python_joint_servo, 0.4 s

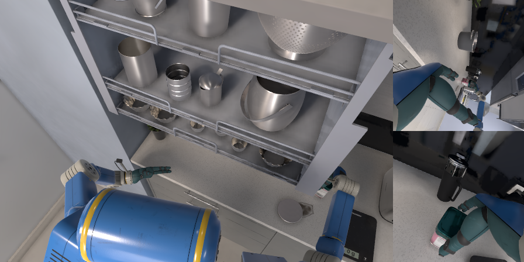R joints 24 38 3 61 37 -51 20, 657 -488 113, 11 23 -97, 88 -47 -1, 96, tips 16 -12 123, 21 102 125, 4 106 125. L joints 50 50 -124 56 -124 -83 -14, 494 242 148, -2 -86 51, -62 41 66, 96, tips 15 13 123, 22 -106 124, 4 -107 125. Torso joints 861. Base. Camera 15 -115 1264, 54 19 -82, 27 -96 -4
right.servo_j([0.410, 0.656, 0.046, 1.057, 0.648, -0.896, 0.341])
right.gripper.move(0.096)
right.move_thumb(0.016, -0.012, 0.123)
right.move_index(0.021, 0.102, 0.125)
right.move_middle(0.004, 0.106, 0.125)
left.servo_j([0.870, 0.868, -2.161, 0.980, -2.172, -1.452, -0.249])
left.gripper.move(0.096)
left.move_thumb(0.015, 0.013, 0.123)
left.move_index(0.022, -0.106, 0.124)
left.move_middle(0.004, -0.107, 0.125)
torso.move(0.861)
base.move(0.000, 0.000, 0.000)

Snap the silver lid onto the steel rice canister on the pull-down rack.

right.servo_j([0.323, 0.665, 0.094, 1.270, 0.631, -0.965, 0.452])
right.gripper.move(0.084)
right.move_thumb(0.015, -0.002, 0.125)
right.move_index(0.021, 0.100, 0.125)
right.move_middle(0.004, 0.097, 0.125)
left.servo_j([0.871, 0.871, -2.162, 0.985, -2.173, -1.452, -0.252])
left.move_thumb(0.016, 0.013, 0.123)
left.move_index(0.021, -0.106, 0.124)
